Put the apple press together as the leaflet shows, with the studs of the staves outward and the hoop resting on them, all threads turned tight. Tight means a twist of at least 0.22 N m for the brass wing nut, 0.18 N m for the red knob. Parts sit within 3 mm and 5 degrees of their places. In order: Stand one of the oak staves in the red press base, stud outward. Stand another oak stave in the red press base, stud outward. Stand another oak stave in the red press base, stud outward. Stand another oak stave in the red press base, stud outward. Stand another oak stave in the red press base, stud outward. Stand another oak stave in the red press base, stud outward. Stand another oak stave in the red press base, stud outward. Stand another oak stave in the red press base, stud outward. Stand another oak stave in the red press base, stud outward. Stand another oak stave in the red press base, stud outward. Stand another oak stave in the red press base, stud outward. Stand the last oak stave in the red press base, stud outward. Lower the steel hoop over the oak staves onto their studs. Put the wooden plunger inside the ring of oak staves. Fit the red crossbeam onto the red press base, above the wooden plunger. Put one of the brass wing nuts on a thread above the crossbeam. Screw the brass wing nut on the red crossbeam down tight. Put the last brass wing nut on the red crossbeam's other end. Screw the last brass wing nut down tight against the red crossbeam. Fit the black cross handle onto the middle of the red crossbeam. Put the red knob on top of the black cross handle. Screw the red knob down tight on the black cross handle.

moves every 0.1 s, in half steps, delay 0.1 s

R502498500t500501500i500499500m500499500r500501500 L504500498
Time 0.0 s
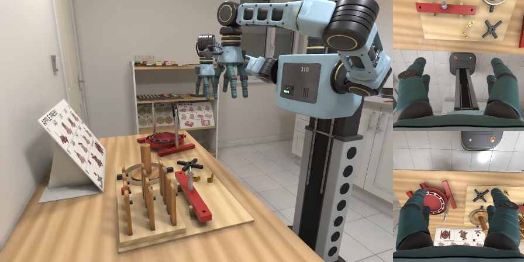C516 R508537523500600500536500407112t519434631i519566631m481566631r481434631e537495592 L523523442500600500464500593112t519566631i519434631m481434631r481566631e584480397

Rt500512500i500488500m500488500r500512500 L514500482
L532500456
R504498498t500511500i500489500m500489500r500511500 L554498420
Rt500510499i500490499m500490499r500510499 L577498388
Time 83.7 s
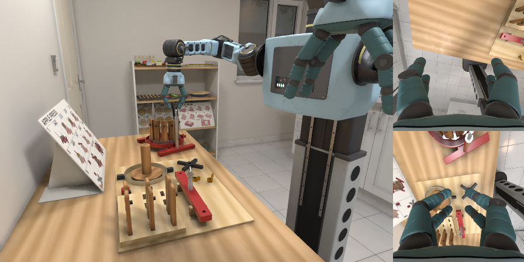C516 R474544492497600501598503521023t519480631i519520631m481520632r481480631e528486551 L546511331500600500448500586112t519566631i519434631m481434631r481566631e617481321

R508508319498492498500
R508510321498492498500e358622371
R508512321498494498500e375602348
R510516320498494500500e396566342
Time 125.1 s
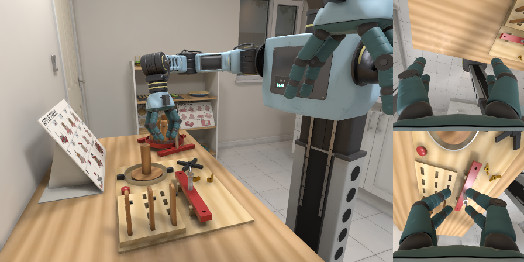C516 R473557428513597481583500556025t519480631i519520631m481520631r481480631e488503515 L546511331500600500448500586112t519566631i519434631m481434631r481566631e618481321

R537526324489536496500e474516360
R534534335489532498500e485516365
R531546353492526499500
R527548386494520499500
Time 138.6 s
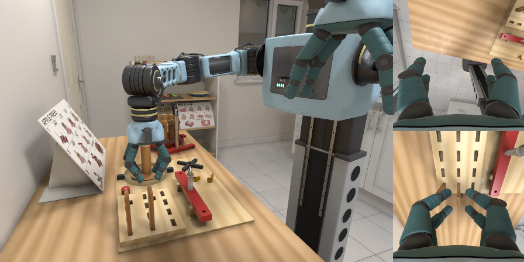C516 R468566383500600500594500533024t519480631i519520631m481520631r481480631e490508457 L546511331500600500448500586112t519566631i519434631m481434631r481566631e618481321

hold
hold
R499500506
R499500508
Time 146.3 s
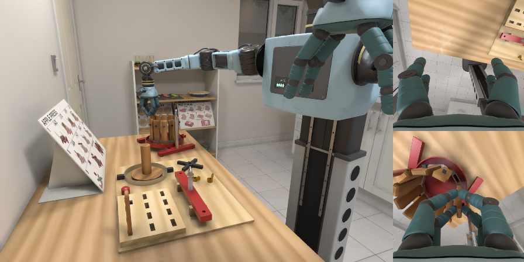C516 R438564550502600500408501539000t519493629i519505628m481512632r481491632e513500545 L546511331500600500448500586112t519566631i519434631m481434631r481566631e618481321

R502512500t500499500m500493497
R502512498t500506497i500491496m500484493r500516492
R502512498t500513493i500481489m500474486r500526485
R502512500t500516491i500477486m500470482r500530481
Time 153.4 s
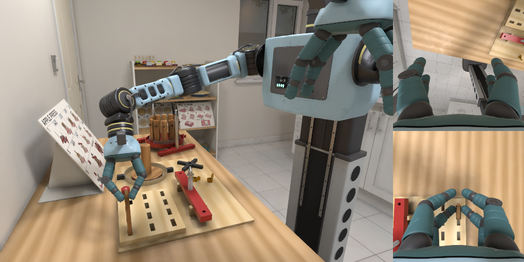C516 R458573370517585450406500467007t519489631i519513631m481512631r481488631e489518463 L546511331500600500448500586112t519566631i519434631m481434631r481566631e618481321

Rt500505500i500496500
Rt500504500i500496500r500500499
Ri500496500
R502498502t500502499i500497499m500495498r500505498
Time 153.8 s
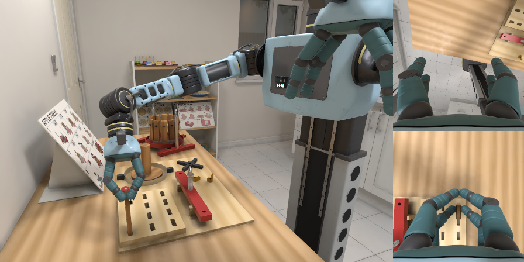C516 R458573370517585450406500467000t519495631i519509631m481512632r481487631e489518463 L546511331500600500448500586112t519566631i519434631m481434631r481566631e618481321

Rt500507496i500489494m500486494r500514494
R502494502t500509495i500487493m500484493r500516493
R503484504t500502499i500497498m500494498r500506498
R501458508498502500500m500495498
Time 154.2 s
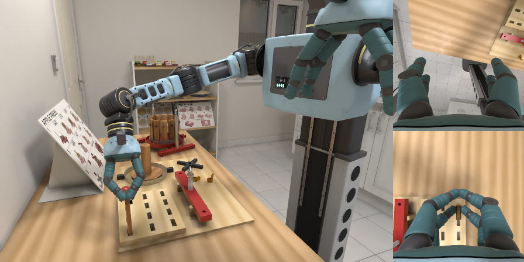C516 R458572370517585450406500467000t519496630i519507630m481510631r481489631e489518462 L546511331500600500448500586112t519566631i519434631m481434631r481566631e618481321

R499432518496508503500t500501499i500498499
R494414552491522507500t500501499
R492406592486536514500
R492406629480550517500
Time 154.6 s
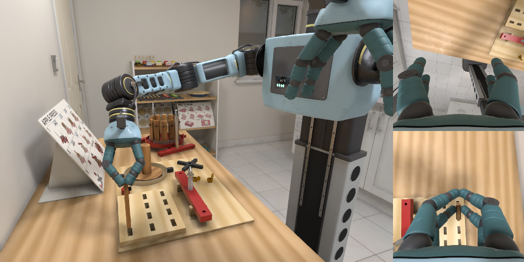C516 R457563373511584447404496474000t519495630i519508630m481511631r481489631e486515469 L546511330500600500448500586112t519566631i519434631m481434631r481566631e618481321

R493410649476560516500
R495414657474566512500t500502499i500497499
R493418659473572508500
R491422659474576504500
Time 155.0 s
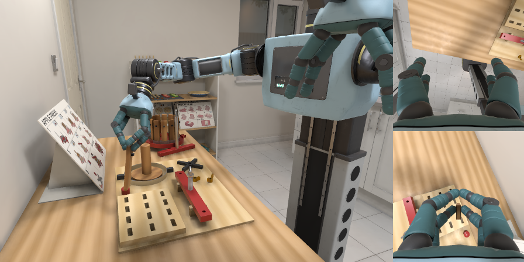C516 R454549396484577438401486507000t519495630i519508630m481511631r481489631e484511500 L546511331500600500448500586112t519566631i519434631m481434631r481566631e618481321

R491426661473580498500
R489428662475584494500
R487430662474586492500
R485432662476590490500
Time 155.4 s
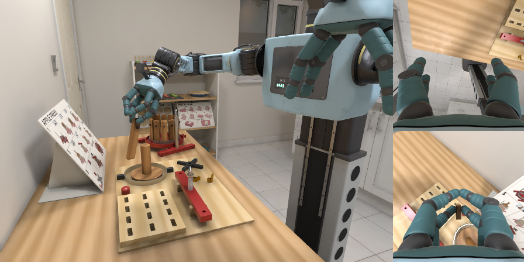C516 R452537421458568440414490550000t519495630i519508630m481511631r481489631e493506525 L546511331500600500448500586112t519566631i519434631m481434631r481566631e618481321

R485434662477592485500
R483436663477594483500
R484438665477596483500
R482442667477598483500
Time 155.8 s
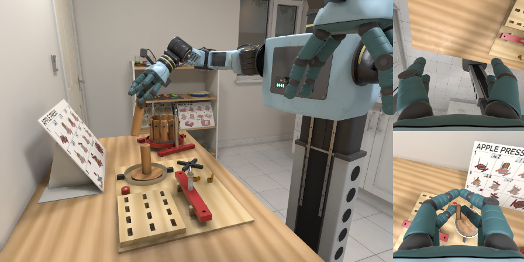C516 R449526446437565458448504585000t519495630i519508630m481511631r481489631e507500540 L546511331500600500448500586112t519566631i519434631m481434631r481566631e618481321

R482444667479598481500
R482446667479598481500
R480450669479596481500e538496522
R481454671481596481500
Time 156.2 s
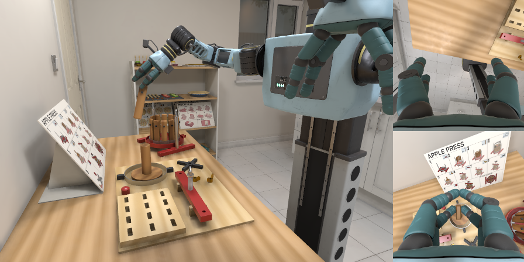C516 R445518473429569485497519598000t519495630i519508630m481511631r481489631e517496548 L546511331500600500448500586112t519566631i519434631m481434631r481566631e618481321

R481460671480596479500
R481466673482594478500
R479474673486592478500
R479484675490588477500
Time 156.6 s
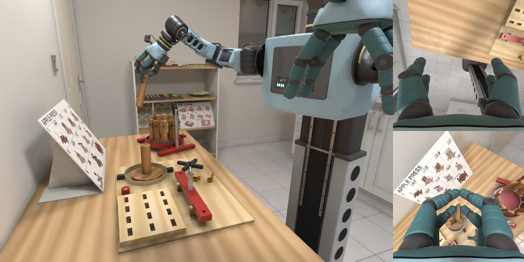C516 R442512500436576511547527584000t519495630i519508630m481511631r481489631e522496550 L546511331500600500448500586112t519566631i519434631m481434631r481566631e618481321

R479496675494586475500
R479516673498584474500
R480536667504580473500
R481570649510574472500
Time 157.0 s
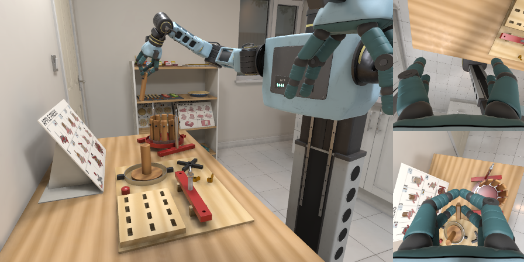C516 R438512528457584533582521553000t519495630i519508630m481511631r481489631e521495549 L546511331500600500448500586112t519566631i519434631m481434631r481566631e618481321

R486602626514568471500
R490634589516558475500
R495654556515546479500
R498666529512530486500
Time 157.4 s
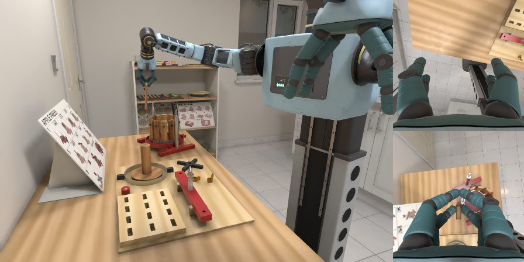C516 R436528547485586548598505522000t519495630i519508630m481511631r481489631e515496546 L546511331500600500448500586112t519566631i519434631m481434631r481566631e618481321

R502666512507516493500
R505648505
R507620503
R506578501
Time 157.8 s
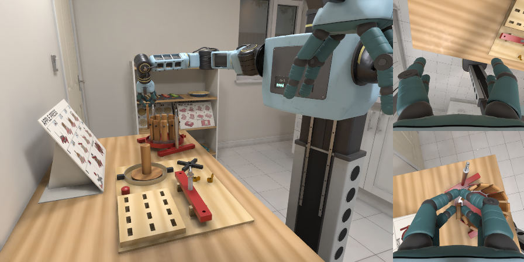C516 R436553549494585553599499512000t519495630i519508630m481511631r481489631e512499544 L546511331500600500448500586112t519566631i519434631m481434631r481566631e618481321

R506542499
hold
hold
hold
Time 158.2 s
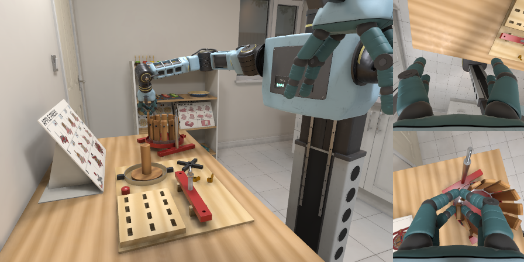C516 R436561549494585553599500512000t519495630i519508630m481511631r481489631e511500544 L546511331500600500448500586112t519566631i519434631m481434631r481566631e618481321

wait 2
R506500501
R511502502
R513502504498502498500
R513504504
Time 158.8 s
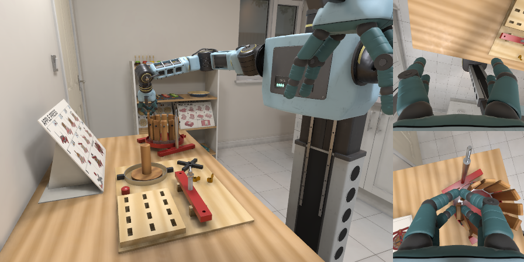C516 R437561549494585553599500512000t519495630i519508630m481511631r481489631e512500544 L546511331500600500448500586112t519566631i519434631m481434631r481566631e618481321

R509506503
R506510501
R504512499
R502512500
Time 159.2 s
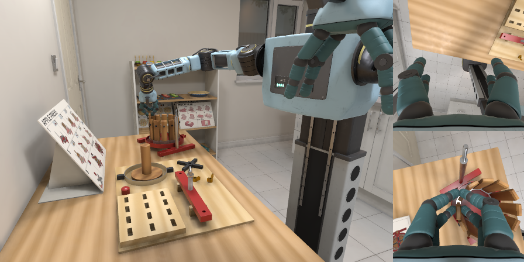C516 R438562550495585552599499511000t519495630i519508630m481511631r481489631e512500544 L546511331500600500448500586112t519566631i519434631m481434631r481566631e618481321

R502512500
R502512500
R504512499
R504512499
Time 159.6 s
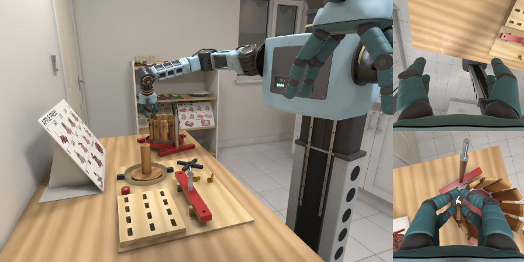C516 R438565550495585552599499511000t519495630i519508630m481511631r481489631e512500544 L546511331500600500448500586112t519566631i519434631m481434631r481566631e618481321

R502512500
R502512500
R502512500
R502510500
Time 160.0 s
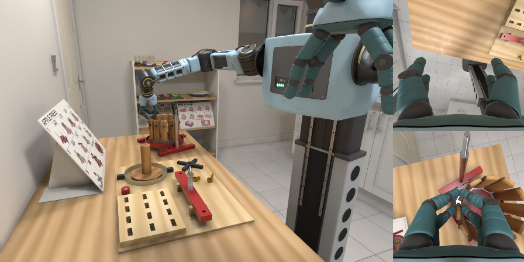C516 R438567550495585552599499511000t519495630i519508630m481511631r481489631e511500544 L546511331500600500448500586112t519566631i519434631m481434631r481566631e618481321

hold
hold
hold
Rt500501500i500498499m500495498r500505498
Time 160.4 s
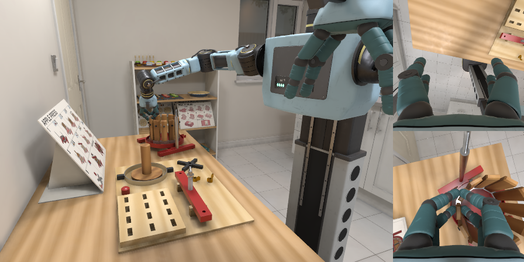C516 R438568550495585552599499511000t519495630i519508630m481511631r481489631e511501544 L546511331500600500448500586112t519566631i519434631m481434631r481566631e618481321

R502500500t500495501i500503500m500500499r500500499
Rt500488501i500509501m500507500r500494500
Rt500486501i500511501m500509500r500492500
Ri500511500m500509500r500492500
Ri500509501m500505500
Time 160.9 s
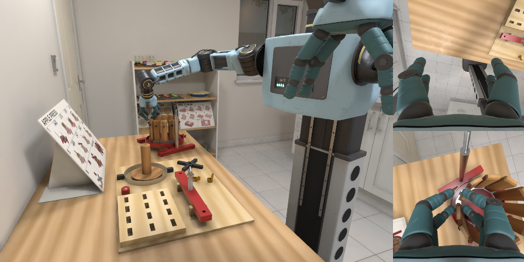C516 R438568550495585552599499511016t519483631i519515631m481517631r481483631e511501544 L546511331500600500448500586112t519566631i519434631m481434631r481566631e618481321

Ri500507500m500502500r500498500
hold
Ri500501500
Ri500498500
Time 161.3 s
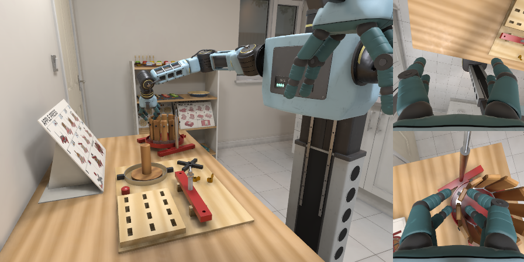C516 R438568550495585552599499511027t519480632i519523631m481520631r481480631e511501544 L546511331500600500448500586112t519566631i519434631m481434631r481566631e618481321

hold
hold
R502482500500498500500
R504452497498496500500
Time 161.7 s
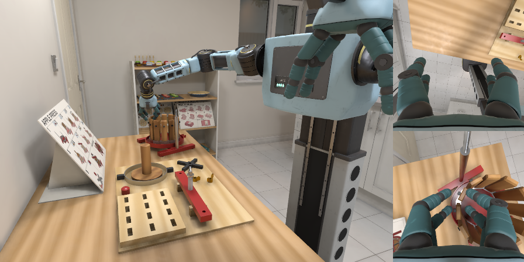C516 R438568550495585552599499511025t519480632i519521631m481520631r481480631e511501544 L546511331500600500448500586112t519566631i519434631m481434631r481566631e618481321

R511422478494488501500t500506499i500496500m500495500r500504500
R523408438486474502500e537480527
R536416395478458503500t500505500i500496500r500504500
R545440361470444503500i500496500m500497500r500504500
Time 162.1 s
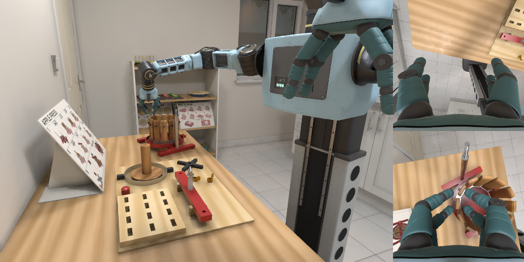C516 R439557545490587547598501520017t519485631i519518631m481517631r481483631e514498546 L546511331500600500448500586112t519566631i519434631m481434631r481566631e618481321

R552468342464434500500t500504499i500494498m500493498r500506498
R553490334459426494500t500501500i500498500m500498500r500502500
R552508330456424491500t500499500
R552518330457422487500m500502501r500499501
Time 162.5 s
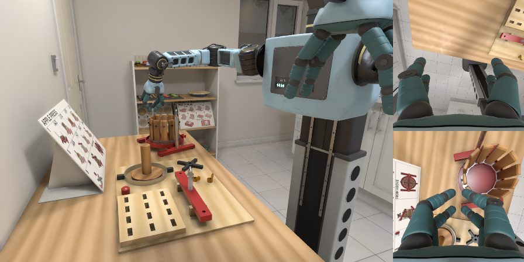C516 R445552524478593528588506547010t519488631i519513630m481512630r481487630e521495550 L546511331500600500448500586112t519566631i519434631m481434631r481566631e618481321

R552530330459424484500
R550538330461426482500
R546552343467434481500
R539568364473446482500
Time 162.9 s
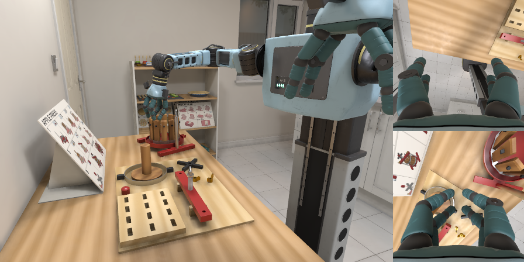C516 R453557493481598496559515579013t519486631i519514631m481514631r481486631e520496549 L546511331500600500448500586112t519566631i519434631m481434631r481566631e617481321

R530568398479460485500
R521548438
R513526470
hold
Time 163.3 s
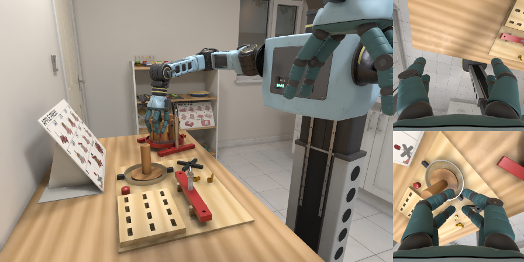C516 R458566477491598483543519588013t519486631i519514631m481514631r481486631e512500545 L546511331500600500448500586112t519566631i519434631m481434631r481566631e618481321

R504502497498498500500
hold
hold
R502500500
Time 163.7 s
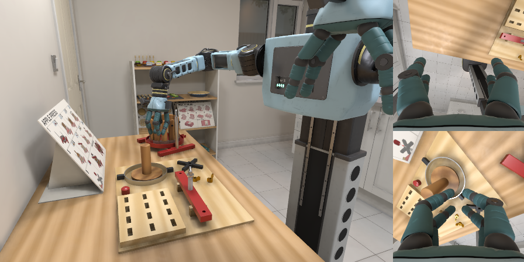C516 R458567477491598482542520589013t519486631i519514631m481514631r481486631e512500544 L546511331500600500448500586112t519566631i519434631m481434631r481566631e618481321

hold
hold
R502500502
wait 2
R500538500
R500576498
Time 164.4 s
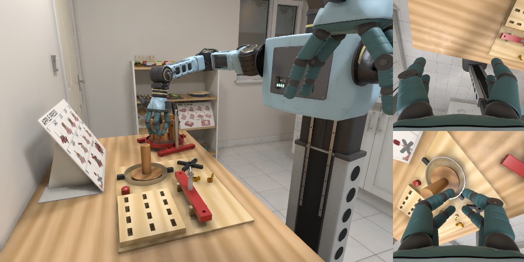C516 R458567477491598482542520589013t519486631i519514631m481514631r481486631e512500544 L546511331500600500448500586112t519566631i519434631m481434631r481566631e618481321

R500614498
R500630498500498500500
R500630500
R500620502
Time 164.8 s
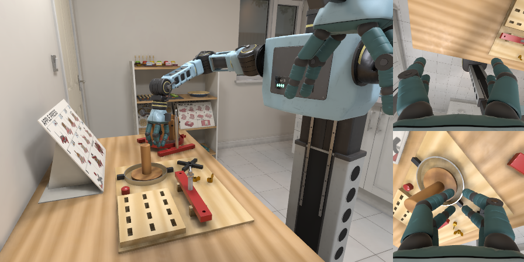C516 R458582476492598482542520589013t519486631i519514631m481514631r481486631e509503542 L546511331500600500448500586112t519566631i519434631m481434631r481566631e618481321

R502596502e474524476
R504570501t500505500i500496500m500495500r500505500e480520479
R502540500
Rt500505500i500496500m500495500
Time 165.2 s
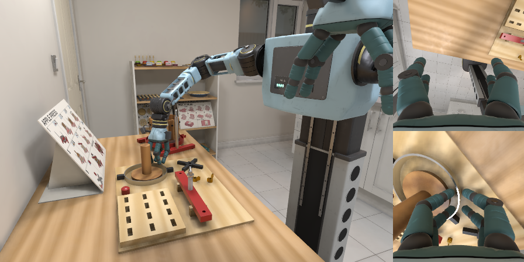C516 R458599476492598482541520589012t519486631i519514631m481513631r481487631e505508538 L546511331500600500448500586112t519566631i519434631m481434631r481566631e618481321

Rt500500499i500496500m500495500r500500501
Rt500499500i500496500m500495500r500499500
R502500502i500496500m500495500
Ri500496500m500499500
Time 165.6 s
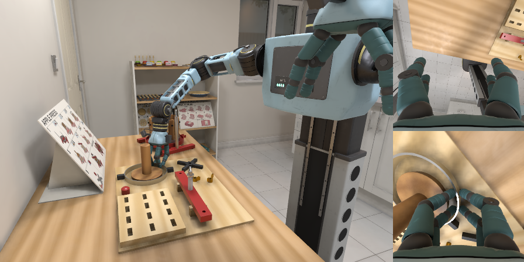C516 R458601476492598482541520589003t519489631i519508631m481507631r481489631e504509538 L546511331500600500448500586112t519566631i519434631m481434631r481566631e618481321

Rt500505498i500494497m500492496r500509497
Rt500514493i500481489m500479488r500522489
Rt500518490i500476484m500474483r500528484
Rt500519490i500474482m500471480r500530481
Ri500474482m500471480r500530481
R502492500t500519490i500473482m500471479r500530480
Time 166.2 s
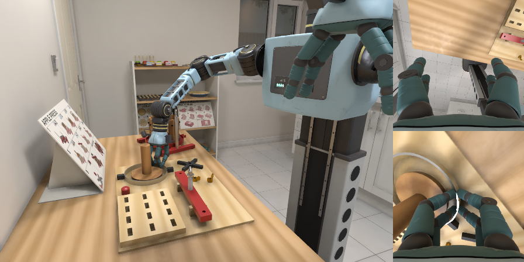C516 R458601476492598482541520589000t518491630i519504629m481504630r481492630e504509538 L546511331500600500448500586112t519566631i519434631m481434631r481566631e618481321

R502468500t500519489i500473481m500470478r500531479
R502434502i500472480r500532478
R500394502t501520489m500469477
R497362505498498500500t501522488i500470478m500467475r500535475
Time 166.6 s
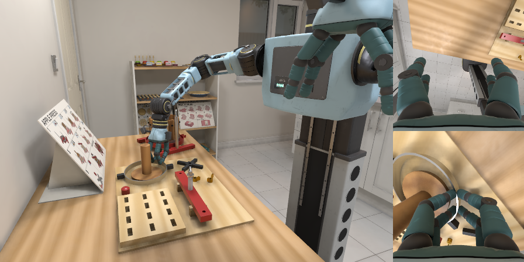C516 R458596476492598482541520589000t518491630i519504629m481504630r481491631e505507539 L546511331500600500448500586112t519566631i519434631m481434631r481566631e618481321

R487340510496494503500t501524485i500467474m500465471r500538470
R478334518494492503500t500525484i500467473m500464470r500539468
R464336530494490503500
R450344544494490501500
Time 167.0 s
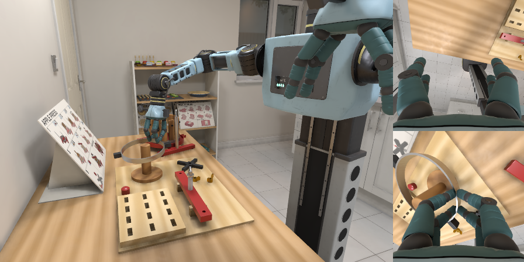C516 R455572478491598481539521590000t518491630i519503629m481503630r481491631e510502543 L546511331500600500448500586112t519566631i519434631m481434631r481566631e618481321

R439354560494490501500
R429366576492490501500
R424380593492488501500
R422396610490488504500
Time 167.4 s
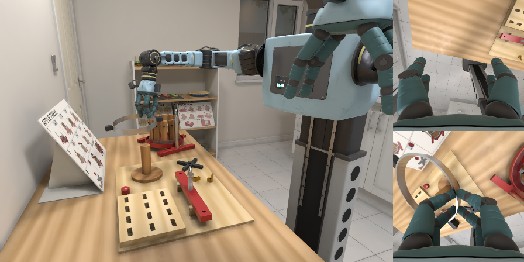C516 R445550488492597477534524591000t518491630i519503628m481503630r481491631e512499545 L546511331500600500448500586112t519566631i519434631m481434631r481566631e618481321

R429416627490488504500
R437436642492488503500
R453460653492488503500t501525484i500468475r500540467
R473480662492488503500
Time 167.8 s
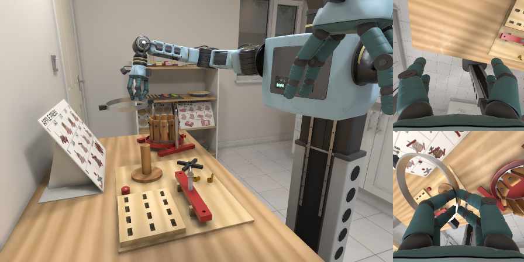C516 R434537507493596473528528592000t518491630i519503628m481503630r481491631e511498543 L546511331500600500448500586112t519566631i519434631m481434631r481566631e618481321

R498500666492488503500
R522516667492488503500
R546528661495488505500
R565538654495490505500e543496530
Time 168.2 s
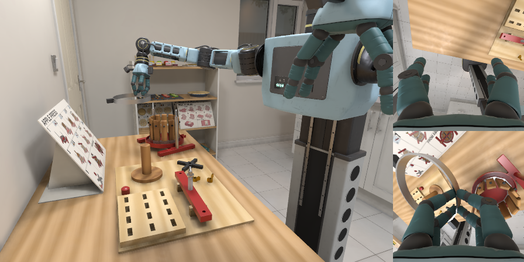C516 R432538533494594468521533592000t518491630i519503629m481503630r481491631e511498544 L546511331500600500448500586112t519566631i519434631m481434631r481566631e618481321

R583546643494490503500e554498532 Le496504499
R596552631494490503500
R604558617494490501500
R605564601496492501500
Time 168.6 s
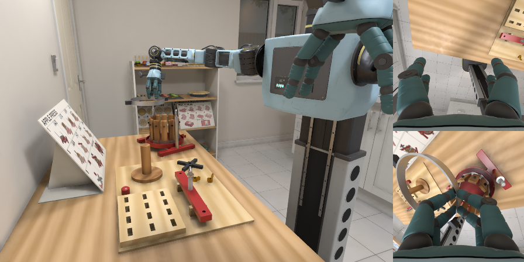C516 R445545555494593464515536592000t518491630i519503629m481503630r481491631e519497549 L546511331500600500448500586112t519566631i519434631m481434631r481566631e617481321

R587564573496494501500
R562560547
R536542523
R518522509i500468476m500465472r500540466
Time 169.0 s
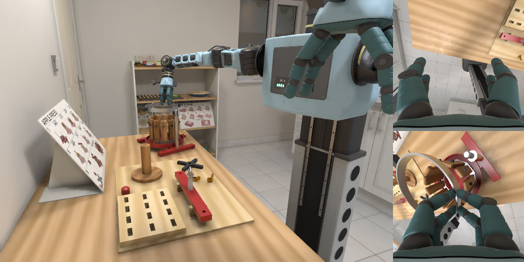C516 R457556566495593463512538592000t518491630i519503629m481503630r481491631e528497552 L546511331500600500448500586112t519566631i519434631m481434631r481566631e617481321

hold
hold
hold
hold
hold
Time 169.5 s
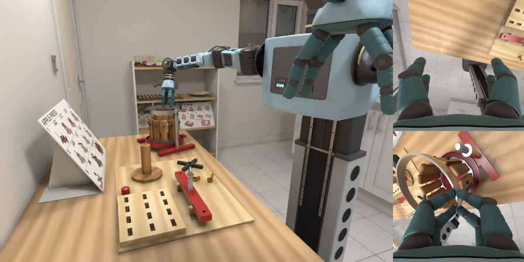C516 R458558567495593463512537592000t518491630i519503629m481503630r481491631e529497553 L546511331500600500448500586112t519566631i519434631m481434631r481566631e617481321

R502496498498500500500
hold
Rr500540465
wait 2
R504498499
R504502499
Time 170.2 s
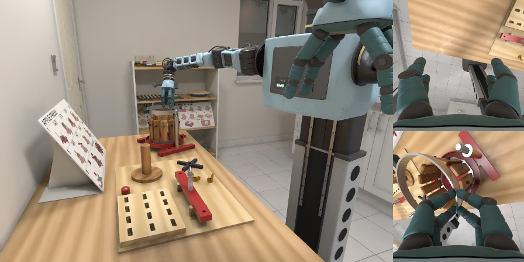C516 R458558567495593462512538592000t518491630i519503629m481503630r481491631e528497552 L546511331500600500448500586112t519566631i519434631m481434631r481566631e617481321

R506506499500500500500
R506508499i499469477r499540464
R506510499502500500500
R504510499
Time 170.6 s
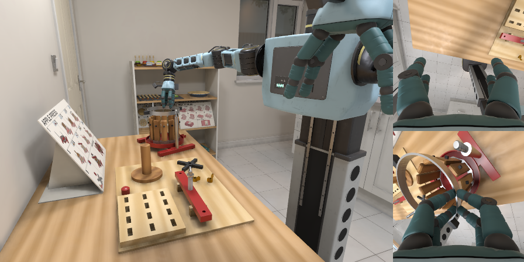C516 R458559567495593463512537592000t518491630i519503629m481503630r481491631e528497553 L546511331500600500448500586112t519566631i519434631m481434631r481566631e617481321

R504510497502502498500
R504510497
R504510499
R504510499500500500500
